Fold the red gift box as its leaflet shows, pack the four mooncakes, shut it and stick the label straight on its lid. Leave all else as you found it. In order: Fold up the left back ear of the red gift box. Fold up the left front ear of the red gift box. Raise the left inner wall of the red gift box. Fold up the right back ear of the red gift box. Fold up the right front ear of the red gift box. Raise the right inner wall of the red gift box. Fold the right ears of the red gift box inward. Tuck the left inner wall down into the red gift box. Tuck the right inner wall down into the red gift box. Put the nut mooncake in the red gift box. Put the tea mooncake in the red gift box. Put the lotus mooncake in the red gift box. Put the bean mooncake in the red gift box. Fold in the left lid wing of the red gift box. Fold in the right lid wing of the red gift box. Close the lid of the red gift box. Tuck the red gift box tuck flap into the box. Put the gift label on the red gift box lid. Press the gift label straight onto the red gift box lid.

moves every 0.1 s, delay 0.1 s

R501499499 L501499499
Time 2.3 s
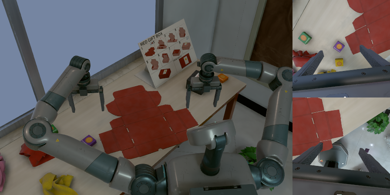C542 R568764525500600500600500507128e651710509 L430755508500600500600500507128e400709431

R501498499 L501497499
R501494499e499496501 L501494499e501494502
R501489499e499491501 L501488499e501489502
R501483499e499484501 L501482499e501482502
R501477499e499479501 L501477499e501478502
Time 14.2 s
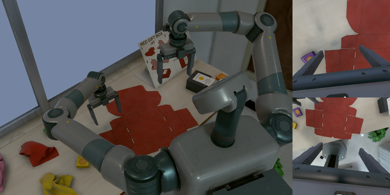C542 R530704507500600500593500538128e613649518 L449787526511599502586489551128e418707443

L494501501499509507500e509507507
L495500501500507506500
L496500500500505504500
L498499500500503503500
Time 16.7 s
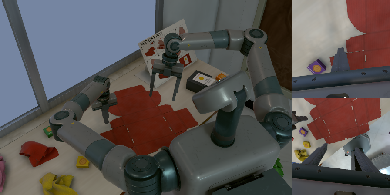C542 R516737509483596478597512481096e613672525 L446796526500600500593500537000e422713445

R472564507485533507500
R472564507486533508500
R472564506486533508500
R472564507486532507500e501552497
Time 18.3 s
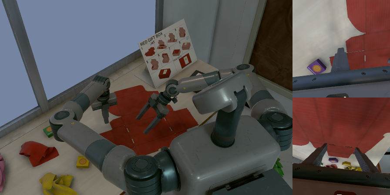C542 R492792516441578477537500407096e613716523 L446796526500600500593500537000e422713445

R500538499 L503524500
R501527499 L503514501
R500515499 L502507499
L504505500
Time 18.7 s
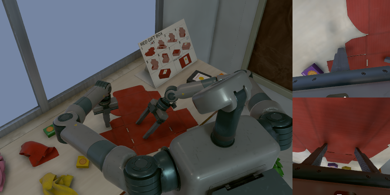C542 R492802516441577476537500407096e612722521 L447804527500600500593500537000e424717446

L508503503
L510501505
L509500504
L506498503
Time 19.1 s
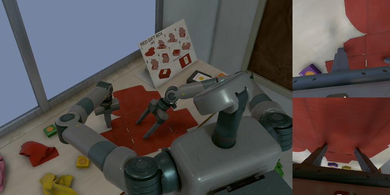C542 R492802516440577476537500407096e611723521 L448805527500600500593500538000e426718447

L506497503501500499500
R501512498501500498500 L506493503
L506488503
L508482503
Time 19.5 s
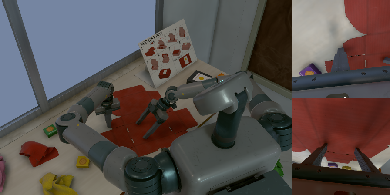C542 R492802516440577476537500407096e612723521 L448805527499600500593501538000e426718448

L509479503
L512477504
L515476506
L519477507
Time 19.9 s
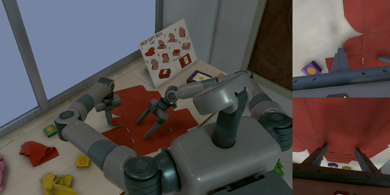C542 R492802517441577476537500407096e612723521 L450799528499600500593501538000e425715448

L523480509
L526485510501500498500
L529493511502500496500
L530502511502500495500
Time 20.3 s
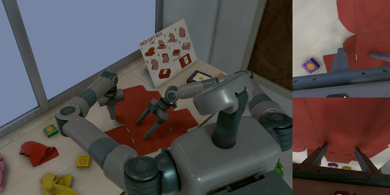C542 R492802517441577476537500407096e611723521 L455791530499600500593501538000e427711451

L527506511502500494500
L525509510503500493500
L524512509503500493500
L523514508503500492500
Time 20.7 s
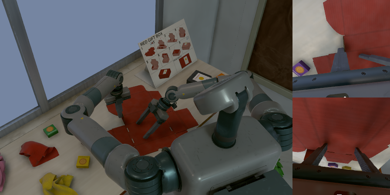C542 R492802517440577476537500407096e612723521 L465793534505600502592494538000e431714454

L522517508503500492500
L517520507503500493500
L514523506
L509520504
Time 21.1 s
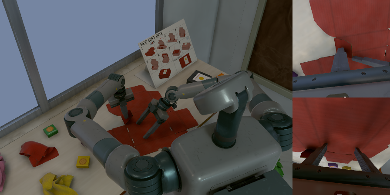C542 R492802517440577476537500407096e612723521 L472798537514599506592485537000e433718454

L505513502
L502493500
L501467499
L498450489
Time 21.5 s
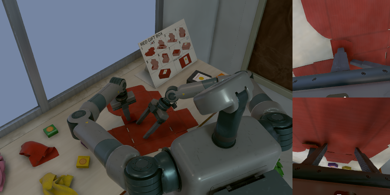C542 R492802517440577476537500407096e612723521 L475802538516599506591483537000e435721455

L493449473499500502500
L489462455498500504500
L487478441497500506500
L488493432496500507500
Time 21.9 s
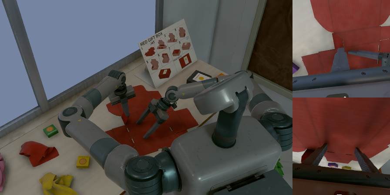C542 R492802517440577476537500407096e612723521 L473787531513599507592485537000e427713450

L491503429496500508500
L494510428496500507500
L495515429496500507500
L493519429496500505500
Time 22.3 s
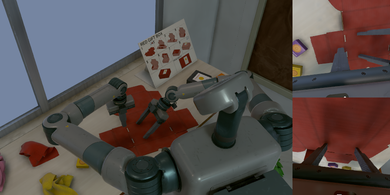C542 R492802517441577476537500407096e612723521 L471786508505600504592494538000e416711439

L490523431
L489530439
L491539451
L494540467499500500500
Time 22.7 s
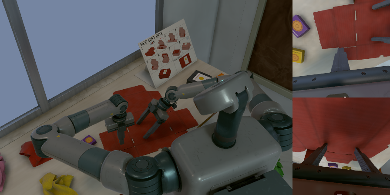C542 R492802517441577476537500407096e612723521 L468793485500600501593500538000e408714426

L498534482
L503521494
L509510502
L511503504
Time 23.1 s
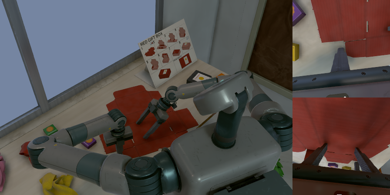C542 R492802517441577476537500407096e612723521 L467805477500600500593500538000e406721420

L508500503
L506499502
L505497502
L506493502
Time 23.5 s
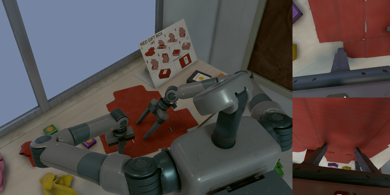C542 R492802517441577476537500407096e611723521 L468805478499600500592501538000e408721422

L506488502
L507483503
L509480504
L511478505
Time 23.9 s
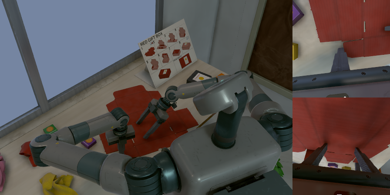C542 R492802517441577476537500407096e612723521 L469802478499600500592501538000e407720423

L515477506
L519478508
L523480509
L526486510501501497500
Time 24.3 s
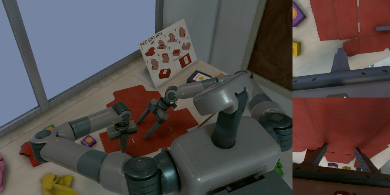C542 R492802517441577476537500407096e611723521 L472795479499600499592502538000e408717426

L529493512502501496500
L530502512503500494500
L527505511503500494500
L525509510503500493500
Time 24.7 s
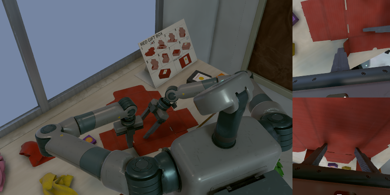C542 R492802517441577476537500407096e611723521 L481791483502600501593498537000e412717431

L524512509503500493500
L523515509503500492500
L521517508503500492500
L518520507503500493500
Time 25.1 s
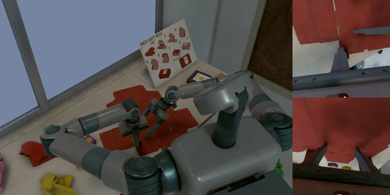C542 R492802517441577476537500407096e612723521 L489795486510599504592490537000e414721433

L514522506
L510520504
L505513502
L502495501
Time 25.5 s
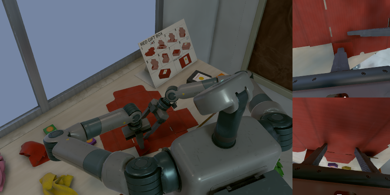C542 R492802517441577476537500407096e612723521 L494802488516599506591483537000e416727433

L500470501
L493453503
L482448507499500502500
L468458511498500503500
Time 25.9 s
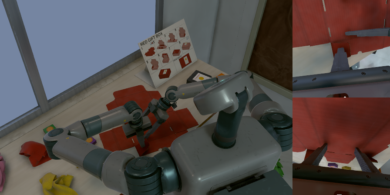C542 R492802517441577476537500407096e611723521 L494795489516599507591483537000e416723434

L454471516498500505500
L454484514498500505500
L469493509
L486498503
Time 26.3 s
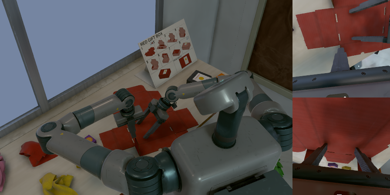C542 R492802517441577476537500407096e612723521 L482784493511599505592488537000e412714432

hold
hold
hold
hold
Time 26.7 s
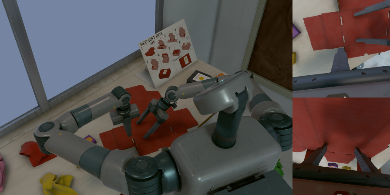C542 R492802517441577476537500407096e611723521 L478783494510599504592489537000e411713432

hold
L499500501
L499501501
hold
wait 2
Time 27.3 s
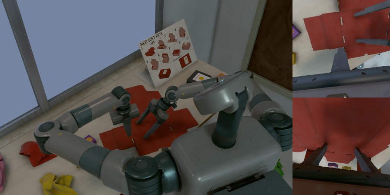C542 R492802517441577476537500407096e611723521 L478783494510599504592489537000e411713432

L479506502499502501540
L459512505499503502540
L443519505499504503540
L440523504500505503524
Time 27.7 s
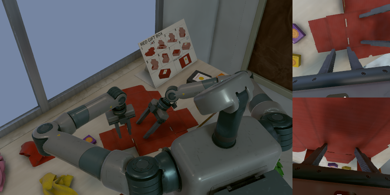C542 R492802517441577476537500407096e611723521 L471786495508600503593491535053e410713430

L439525503500505503500
L443524503500504503500
L459516502500503502500
L478508501
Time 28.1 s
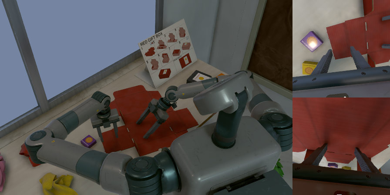C542 R492802517441577476537500407096e612723521 L451794496506600502595494530064e405714422

hold
hold
hold
L503516502e505506506
L506529503e508512509
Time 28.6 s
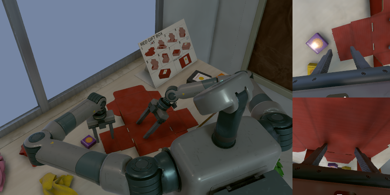C542 R492802517441577476537500407096e612723521 L447795496505600503595494529064e404715420

L506533503
L505525502
L506512503500500500500
L509505503
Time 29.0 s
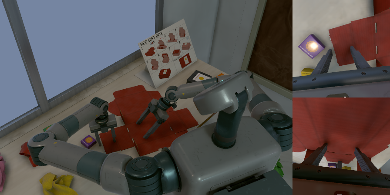C542 R492802517441577476537500407096e612723521 L449804497505600502595495529064e407718422

L510502504
L509501503
L506498502
L504495501
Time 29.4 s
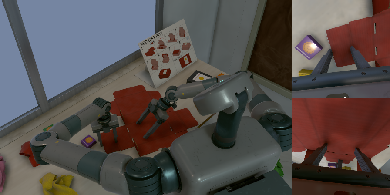C542 R492802517441577476537500407096e611723521 L451805498504600502595496529065e408719424

L504491501504500499500
L504488502508500499500
L505487502512498499500
L505487503515496499500
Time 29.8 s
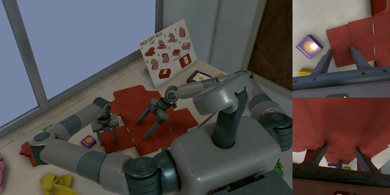C542 R492802517441577476537500407096e612723521 L451803498503600505595495530065e407718423

L505487504516492497500
L505486505517490494500
L505484505516489488500
L504482504515491484500
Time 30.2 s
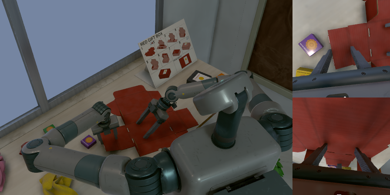C542 R492802517441577476537500407096e612723521 L451799499503597522593489536065e403718414

L505479504513494479500
L507476503512497477500
L509474504511500477500
L512474504509502479500
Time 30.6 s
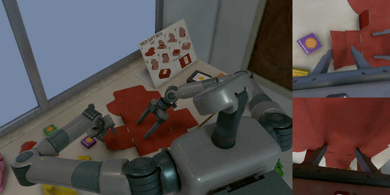C542 R492802517441577476537500407096e612723521 L452792500519590538585465540065e398719401

L516479507507504484500
L522488509504505489500
L532502514500506494500
L538513517496506497500
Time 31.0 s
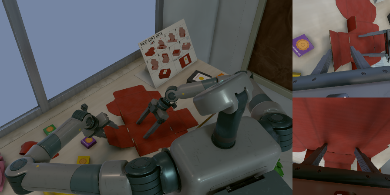C542 R492802517441577476537500407096e612723521 L456785501537581545578446533064e397718395

L531514514495504499500
L518509509497502500460e508504521
L506503503499500500460
L501501500500500500460
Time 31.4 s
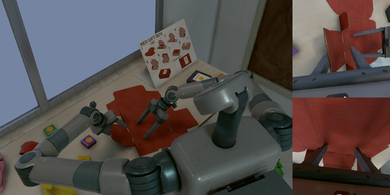C542 R492802517441577476537500407096e611723521 L466789506542582539578446531062e400722404

L502501499500500500468
hold
hold
hold
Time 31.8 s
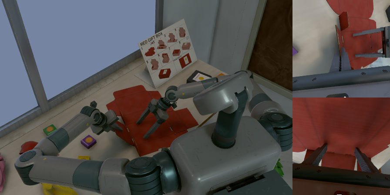C542 R492802517441577476537500407096e611723521 L466789506541582539578446531002e400721405

L501501500
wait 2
L505500501494500515500
L506500501488500530500
L503503500484500542500
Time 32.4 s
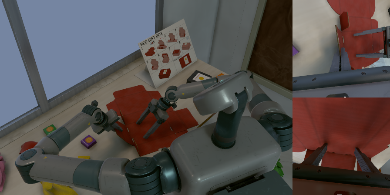C542 R492802517441577476537500407096e612723521 L466789506535586537582453533002e401721406

L496509498482501545500
L490517496483501542500
L487523495485501537500
L487528495488501530500
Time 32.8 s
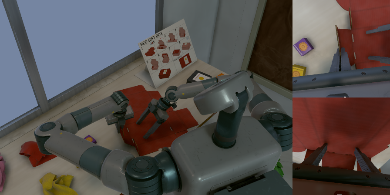C542 R492802517441577476538500407096e611723521 L464791505488598518592505538002e411714431

L490529496491500523500
L494522498494500514500
L498512499498500504540
L500501499505500485540
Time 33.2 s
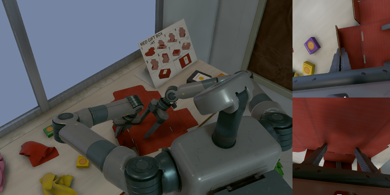C542 R492802517441577476538500407096e611723521 L461799504463592508588532536002e423716445

R500509497 L499491499512500468540
R502491499 L492473496515500460500
R506469500 L486454495515500462500
R518451505 L487437495511500475500
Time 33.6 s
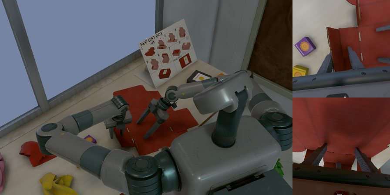C542 R492802517441577476538500407096e612723521 L460795504494598519593499537044e411716432

R531442510e533464506 L493431496505498487500
R543448515501498500500e538467503 L507444500498489491500
R546456518503494500460 L518464505491479488540
R545470519508483498460 L527483508487470483540
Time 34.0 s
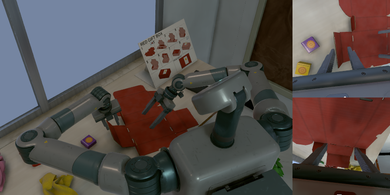C542 R502784520442578477538501408094e621712523 L458775503511596524588479543049e401708417

R542484519514472497461 L531492510485465479531
R542494519518464496500 L533496510484462478500e513509521
R543498520520461496500 L535497510484461477500e512509518
R544500521521460496500 L536496511485461477500e511513514
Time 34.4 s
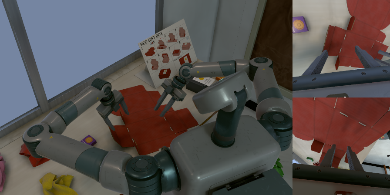C542 R516779528452584474565513425039e629706523 L468772507526595515557472577096e405708423

R545501522521460496500 L536496512485462478500e510517510
R544502523521460496500 L536496513485462478500e508518506
R544502524521460495500 L535496514485462477500
R543502524521460495500 L534498514485462477500
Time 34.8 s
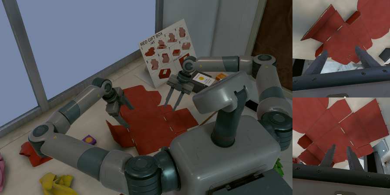C542 R531779536467591476591524466039e632702523 L480771511544589514511479597096e408713427

R542502525521460495500 L534500514486463478500
R537503526521460496500 L538510515489471483500
R530507528520462495500 L543520517493480488500
R516518535515472492500e480500505 L548532518496489493500
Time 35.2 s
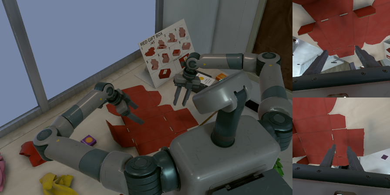C542 R544780544480597487596522517039e636699522 L492772517557580521469497595096e410719428

R502529543511484488461e457506509 L550541519
R489538548508494486500e437510511 L549546519
R482539545506499487500e432517508 L546546517
R484528531504500491500e447515504 L533531511
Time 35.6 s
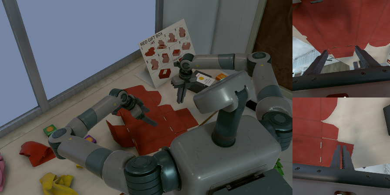C542 R545790559494600497592507538000e626700524 L509786524559578523463501593096e420728436

L518515504
L506503500
hold
hold
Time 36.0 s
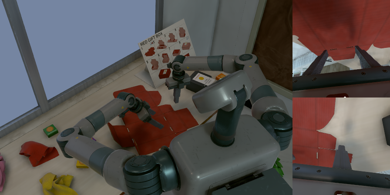C542 R542795565500600499593500537000e614703525 L515792526559578523462500593096e426733441

hold
hold
hold
hold
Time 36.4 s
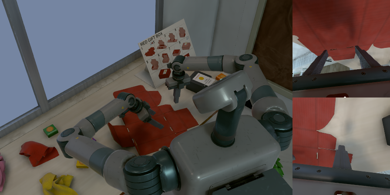C542 R542795565500600500593500537000e614703525 L515792526559578523462500593096e426733441

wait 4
R500498498 L500498498
hold
hold
hold
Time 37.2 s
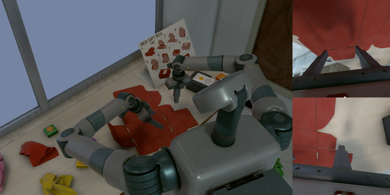C542 R542795565500600500593500537000e614703525 L515792526559578523462500593096e426733440

L501499499
hold
R500502499 L501502499
R498515498501500500500 L501517499
R496529498 L501533498
R496530497 L500539498
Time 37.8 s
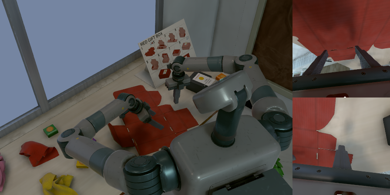C542 R541798565500600500593500537000e613704525 L515795526559578523463500593096e426734440

R497520498 L500534499
R499510499 L500521499
R499505498 L500513497500500501500
R495504498
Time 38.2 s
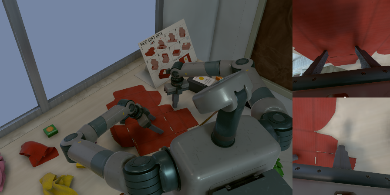C542 R540804564500600500593500537000e611708525 L515802526559577524463500593095e429739439

R490502497
R489500497
R492499497500500500500
R494497498
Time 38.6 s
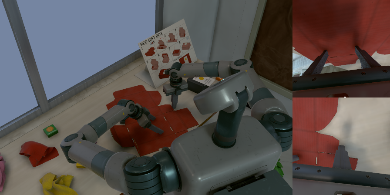C542 R539805563501600501593499537000e609709524 L515802526559577524463500593095e429739439

R494495498
R494490498
R493485497
R492480496
